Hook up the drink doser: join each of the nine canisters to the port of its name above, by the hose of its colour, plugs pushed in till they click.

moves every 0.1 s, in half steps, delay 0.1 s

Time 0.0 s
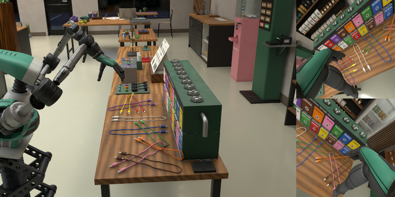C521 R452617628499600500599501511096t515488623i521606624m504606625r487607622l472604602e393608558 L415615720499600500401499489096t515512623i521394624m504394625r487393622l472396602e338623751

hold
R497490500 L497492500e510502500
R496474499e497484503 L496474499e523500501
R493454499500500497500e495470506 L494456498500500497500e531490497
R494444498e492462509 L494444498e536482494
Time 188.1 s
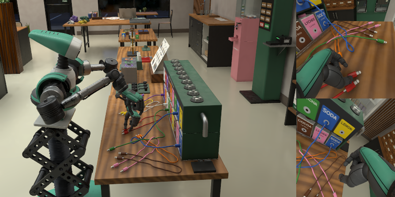C521 R484654603500600500599500487014t515527624i515567625m506543574r490540566l478539560e396629554 L466714673468588466432503573016t516475625i516431626m506457575r490460567l478461559e433642779

L500524500
L500518500
hold
Lt498495500i500506500
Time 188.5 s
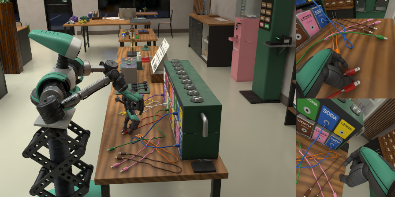C521 R484654603500600500599500487014t515527624i515567625m506543574r490540566l478539560e396628554 L467716673468588466432504573016t517475625i516431626m506457575r490460567l478461559e433644779

Li500507500
Li500507500
Lt497494499i500508499
Lt497493499i500507499
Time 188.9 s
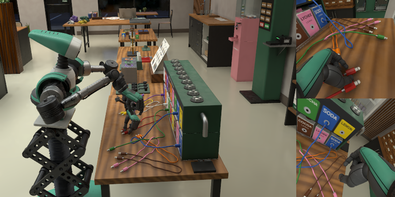C521 R484654603500600500599500487014t515527624i515567625m506543574r490540566l478539560e396629554 L467716674468588466432503573010t518473625i516439626m506457575r490460567l478461559e433643779

Li501507500
Lt497497500i500503500
Lt498491497i502509496m500500499r500500499
Lt499480493i504520490m500500497r500500497l501499498
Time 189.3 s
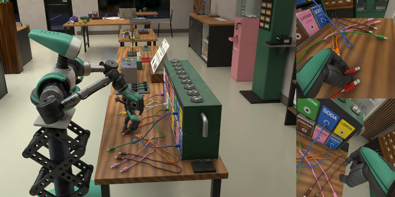C521 R484654603500600500599500487014t515527624i515567625m506543574r490540566l478539560e395629554 L467716673468588466432503573006t518471625i516443626m506457575r490460567l478461559e433644779

Lt501469487i506529484
Li504527486m500500497r500500497l501499497
Lm500500497r500500497
Lm500500497r500500497l500500498
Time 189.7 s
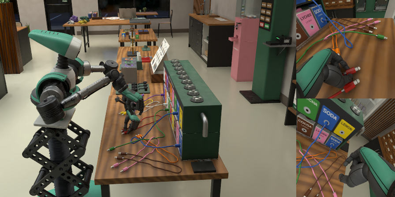C521 R484654603500600500599500487014t515527624i515567625m506543574r490540566l478539560e396629554 L467717673468588466432503573004t518470624i517444625m506457571r490460563l479460557e433644779

Lm500500497r500500497l500500498
hold
Li505528485m500500497r500500497l500499498
hold
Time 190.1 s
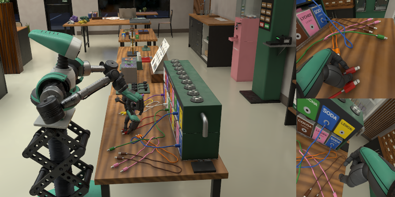C521 R484654603500600500599500487014t515527624i515567625m506543574r490540566l478539560e396629554 L467717673468588466432503573004t518469624i517444625m506457568r490460560l479460554e433644779

Lm500500497r500499497l500499498
hold
Lm500500497l500499498
hold
L499506502m500499498r500499499
L497488503500496500500
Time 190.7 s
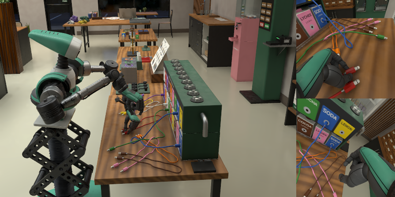C521 R484654603500600500599500487014t515527624i515567625m506543574r490540566l478539560e396629554 L467717673468588466432504573004t518469624i516444625m507456563r490459557l478458551e433644779

L496464507500490500500
L500448516502476501500t501473489i505527486r499499499e484468526
L501450524503458503500t500479493i504521490l500500499e472484537
L507460529503446505500t500482494i503519492r499499499e467508537
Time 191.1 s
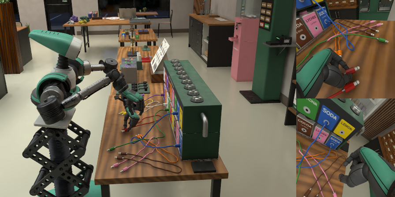C521 R484654603500600500599500487014t515527624i515567625m506543574r490540566l478539560e396629554 L467709676473589462421502562004t518469624i517444625m507455563r490458556l478458551e430639783

L519470531502438507500t501478493i504522490e469524531
L528478531501434506500t501475491i504524488r500499500e476526519
L533484530501434506500t502472489i505527486
L534486528501436506500t503471488i506528485
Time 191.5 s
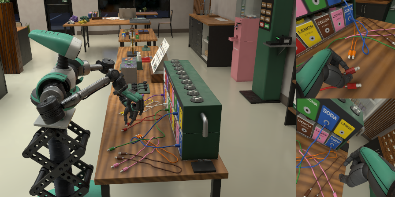C521 R484654603500600500599500487014t515527624i515567625m506543574r490540566l478539560e395629554 L472704682488588454402498522005t517469624i517444625m507455563r490457556l478458550e425644788

L537490528499436507500
L539490528499434507500
L542492527498434506500e520510475
L541494526498436506500e524506471
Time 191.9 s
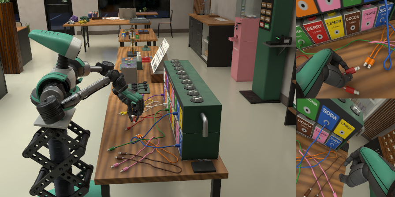C521 R484654603500600500599500487014t515527624i515567625m506543574r490540566l478539560e395629554 L480702687505588452403493477004t517469624i516444625m507455563r490457556l478458550e427647785

L541496529498436506500e526508469
L540498530498436506500t502474490i505525487e527512465
L540500530496436505500t503471488i506528485e526512462
L540500530496436505500e525512461
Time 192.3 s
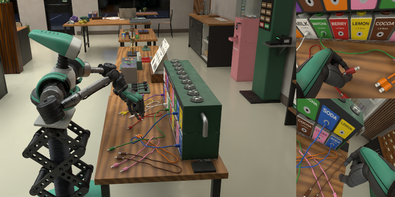C521 R484654603500600500599500487014t515527624i515567625m506543574r490540566l478539560e396629554 L490701694523587456423489438004t517469624i516444625m507455563r490457556l478458550e432649779

L538500532493436505500t502475491i505524488e523510462
L540502533495434503500t502478492i504522490m500499500
L540500533495436503500t501486496i503514495m500499499r500500499
L543502533495436503500t501487496i502513495
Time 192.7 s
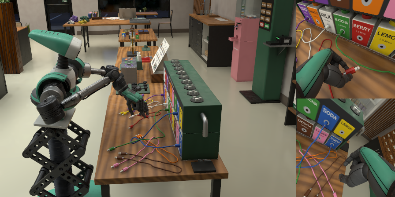C521 R484654603500600500599500487014t515527624i515567625m506543574r490540566l478539560e396629554 L499701701538586467458484411005t517469624i517444625m507455563r490457556l478458550e436652771

L544504534493436502500
L551506532494440501500e521508450
L561510527496448499500m500500501e522502445
L568514518496464499500t501487497e521500447
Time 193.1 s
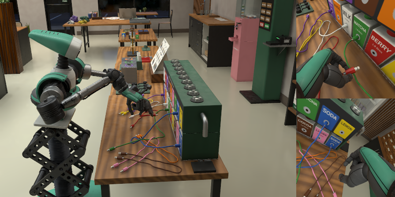C521 R484654603500600500599500487014t515527624i515567625m506543574r490540566l478539560e396628554 L508702707547586480494480402006t517470624i516444625m507454562r490457555l478458550e440654761

L566522508498482499500t502486496i503515494e517502452
L550518502t502482495i503518493r500500501
L524508499t502479493i504520491
L506500499t502476491i504523489
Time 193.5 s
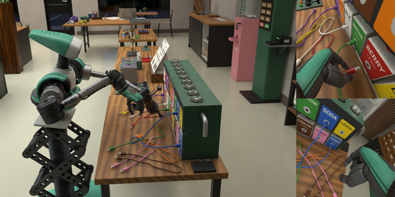C521 R484654603500600500599500487014t515527624i515567625m506543574r490540566l478539560e396629554 L519706709550586485506480402006t518470624i516444625m507454563r490457556l478458550e442654754

Lt501485496i503515494m500500499r500500499
Lt501487496i502513495
L503500500
L514500502
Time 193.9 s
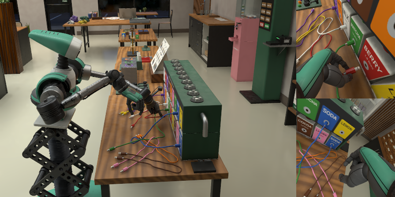C521 R484654603500600500599500487014t515527624i515567625m506543574r490540566l478539560e396629554 L520706709550585485505480402006t518470624i516444625m507454562r490457555l478458550e442654754

L524500502m500500501
L524498502
L518498500
L514498502
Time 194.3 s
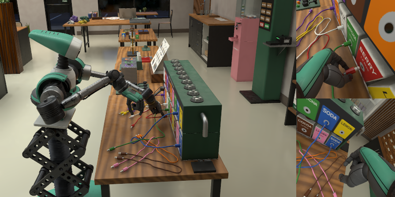C521 R484654603500600500599500487014t515527624i515567625m506543574r490540566l478539560e396629554 L524706709550585485505480402006t518470624i516444625m507454563r490457555l478458550e443654751

L512500502
L507500501
hold
hold
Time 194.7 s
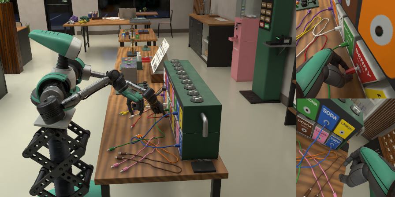C521 R484654603500600500599500487014t515527624i515567625m506543574r490540566l478539560e396629554 L526706709550585485505480402006t518470624i516444625m507454563r490457555l478458550e443653750

L502496501500502500500
L503494503t502485496i503515494
L506492502500502500500
L509492502t503481494i503518492
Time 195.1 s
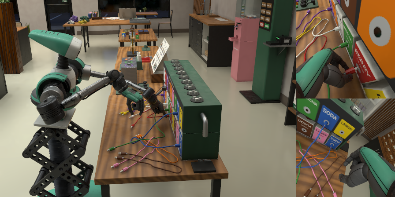C521 R484654603500600500599500487014t515527624i515567625m506543574r490540566l478539560e396629554 L526706710550585484504480402006t517470624i516444625m507454563r490457555l478458550e443653750

L510492500500496500500t503478492i503521490r500500501
L511494499499492502500t504475490i505524488
L514498499499490502500t505472489i506527486
L517500498500490500500t505470487i505531483
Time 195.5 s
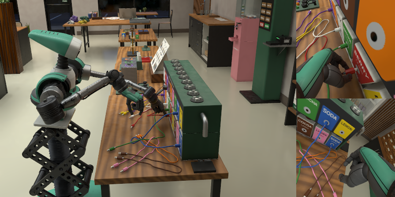C521 R484654603500600500599500487014t515527624i515567625m506543574r490540566l478539560e396629554 L527705710549586486508479403005t515469624i516444625m507454563r490457556l478458550e444653747

L514500499500492500500t507468486i507532482
L511500499
hold
hold
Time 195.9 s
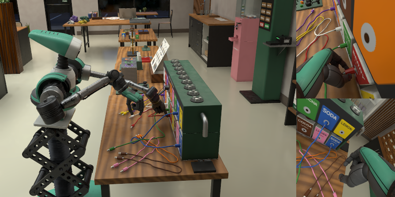C521 R484654603500600500599500487014t515527624i515567625m506543574r490540566l478539560e396629554 L528705709549586488512479403004t516469624i516444625m507454563r490457556l478458550e444652745

hold
L503500500500500500500t506476491i505525488
L500500500t502491498i502509497
L498500499501498496500t500501500i500499500
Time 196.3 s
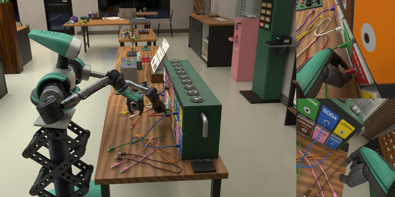C521 R484654603500600500599500487014t515527624i515567625m506543574r490540566l478539560e396629554 L528705709549587488512479403005t517469624i516443625m507454563r490457556l478458550e444652745

L498500499500494490500t499501500i500499500
L497502497502492488500t499502500i499499500
L491502498500492490500t500502500i500499500
L480502496501494493500t500503499i499497499
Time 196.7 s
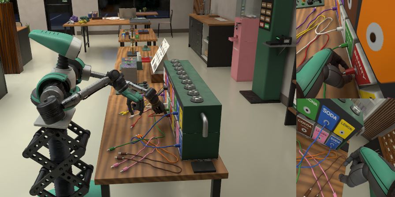C521 R484654603500600500599500487014t515527624i515567625m506543574r490540566l478539560e396629554 L528705709555583490515479403009t516471624i516441626m507454563r490457556l478458550e444654745

L474502497i500497499e497502516
L478502498t500500499
Lt500499500i500497500m500501503r500501502l501501502
Lt500498501m500501504r500503504l501502505
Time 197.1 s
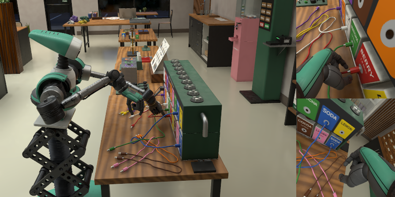C521 R484654603500600500599500487014t515527624i515567625m506543574r490540566l478539560e396629554 L524705709556582491516479403012t516473623i516438625m507455563r490457556l478458551e444654748

Lt499500501i499500501m499502511r500502510l501503509
Lt499497501i500502501
Lt499496500i500504500
Lt500495500i501506500
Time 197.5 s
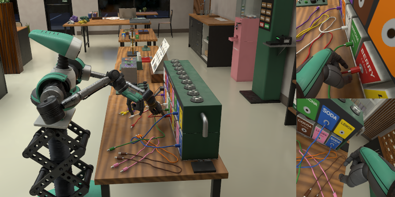C521 R484654603500600500599500487014t515527624i515567625m506543574r490540566l478539560e396629554 L524706709556582491516479403008t515470624i515438626m506457574r490460566l479462559e444654748

Lt500495500i501506500
Li500505500
Lt500496500i500506500
Lt500496500i500506500
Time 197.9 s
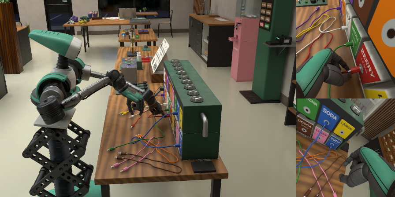C521 R484654603500600500599500487014t515527624i515567625m506543574r490540566l478539560e396629554 L524705709556582491516479403000t515466624i516444626m506457574r490459566l479461560e444654748

Lt500495500i501504500
Lt500494498i501509497
Lt501483494i503519493m500500497r500500497l500499498
Lt503474489i505528487l501500497
Lt503472489i506529486m501500497r500500497
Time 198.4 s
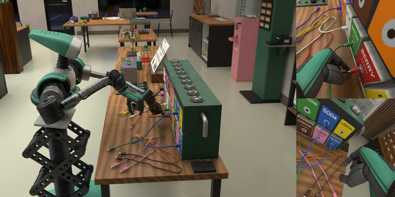C521 R484654603500600500599500487014t515527624i515567625m506543574r490540566l478539560e396629554 L524705709556582491516479403000t515464625i516447626m506457573r490459565l479461559e444654748

Lm501500497r500500497l501499497
L503500500m500500497r500500497l501499497
Lm500500497
Lm500500497r500500497l500500498
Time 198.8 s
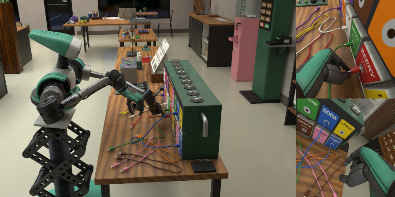C521 R484654603500600500599500487014t515527624i515567625m506543574r490540566l478539560e396629554 L524705708556582491516479403000t515464625i516446626m506457568r490459561l480460554e444654748

L504500501i506529486m500500497l500500498
Lm500500497r500499497l500500498
L508498499
L511496499m500499497r500499498l500499499
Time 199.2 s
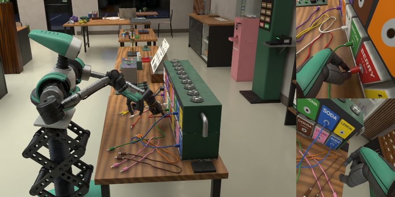C521 R484654603500600500599500487014t515527624i515567625m506543574r490540566l478539560e396629554 L524706708556582491516479403000t515464625i516446626m506457565r490459558l479460552e444654748

L515494497
L521494497
L524494496m500499499r499499499l500499499
L528496495
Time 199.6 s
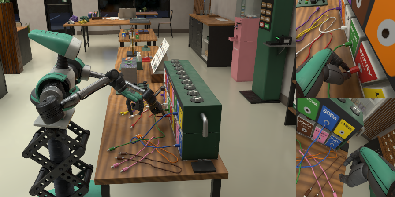C521 R483654603501600500599499487014t515527624i515567625m506543574r490540566l478539560e396629554 L525704708555583491516479403000t515463625i516446626m506455563r490458557l479459552e444653746

L529500496
L530504499
L530504501r500499499
L529502503
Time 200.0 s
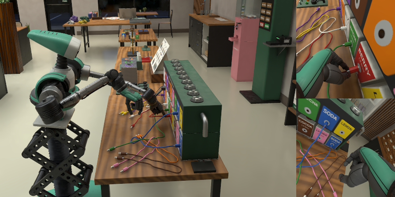C521 R483654603501600500599499487014t515527624i515567625m506543574r490540566l478539560e396629554 L525705708555583492517480403000t513462624i516444627m506455563r490457556l478458551e444653744

L526498503
L526496503
L527496499
L527498496
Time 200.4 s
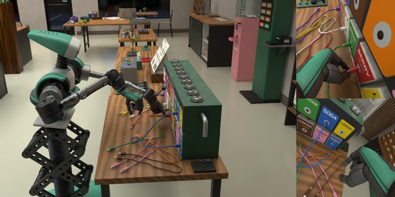C521 R483654603501600500599499487014t515527624i515567625m506543574r490540566l478539560e396629554 L525704708555583492517480403000t512461624i516444627m506455563r490457556l478458551e444653744

Lt505475489i506532485
L527502499
hold
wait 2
L509504508
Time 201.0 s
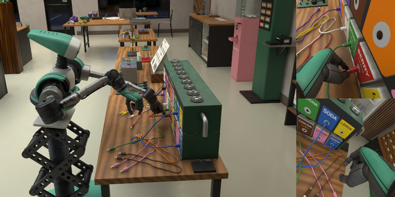C521 R483654603501600500599499487014t515527624i515567625m506543574r490540566l478539560e396629554 L526704708555583492517480404000t512461624i516444627m506455563r490457556l478458551e444653744

L495506512
L498506512
L505502504
L513494497
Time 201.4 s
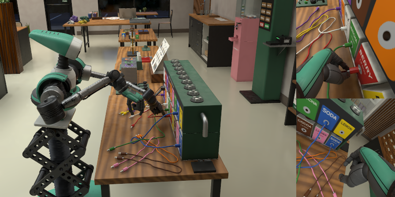C521 R484654603500600500599500486014t515527624i515567625m506543574r490540566l478539560e396629554 L525705709556583491516479403000t512461624i516444627m506455563r490457556l478458551e444654748

L518494494
L524494494
L526496493
L527498496
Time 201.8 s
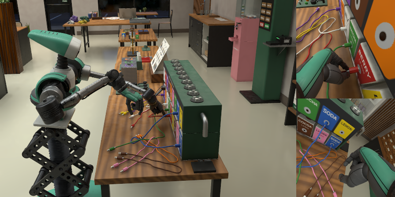C521 R483654603501600500599499487014t515527624i515567625m506543574r490540566l478539560e396629554 L526704708555583492516480403000t512461624i516444627m506455563r490457556l478458551e444654745

L527502499
L523504501
L520500501
L520498501
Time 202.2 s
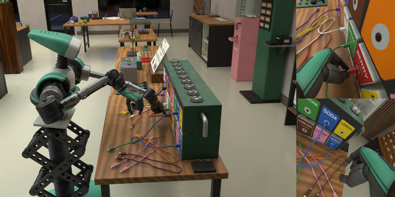C521 R483654603501600500599499487014t515527624i515567625m506543574r490540566l478539560e396629554 L527704708555583492516480404000t512461624i516444627m506455563r490457556l478458551e444654744

L520496501
L520494498
L521494497
L521496497
L521498497
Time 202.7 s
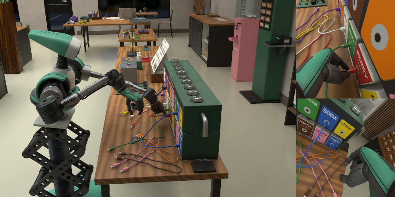C521 R484654603501600500599499487014t515527624i515567625m506543574r490540566l478539560e396629554 L527704708555583492517480404000t511460624i516444627m506455563r490457556l478458551e444653744

hold
hold
L508500499500502497500t506479491i505529487m500500501r500500501l500500501e502492504
L497500500500502500500t505492496i503514494m500501505r500502503l501501503
L494498501t504507500i500496498m500502510r500503506l501502507
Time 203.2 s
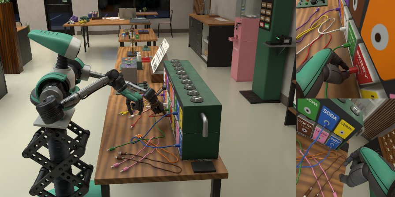C521 R484654603500600500599500487014t515527624i515567625m506543574r490540566l478539560e395628554 L526704708555583492516480403000t512461624i516444627m506455564r490458557l478459552e444653745

L496494499t503512501i499490499m500501508r500502508l500501505
L494484501t502513501i498488499m500500506l500501503
L492476504t500509501i498490499r500500504l500500502
L489470507t500503500i499497500m500500502r500500502
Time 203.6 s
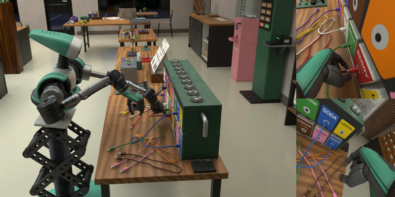C521 R484654603500600500599500486014t515527624i515567625m506543574r490540566l478539560e396629554 L525702709555583492516480403014t515473624i515433625m506456573r490460565l478460557e444652747

L485464508500502500500l500500502
L474464512500512500500
L460468516502526501500
L449474528504542501500e473488595
